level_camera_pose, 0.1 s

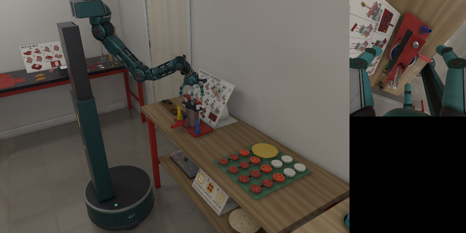R 72 688 1567, 3 100 3, -88 4 -48, 133, tips 0 -71 153, 66 38 153, -66 38 153. Base. Camera 906, -2 46 89, 100 5 0
R518672642503600503412504452133t500500500i500500500m500500500 B500500500

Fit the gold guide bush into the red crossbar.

R518664642503600503412504452120t500504499i491495499m509495499
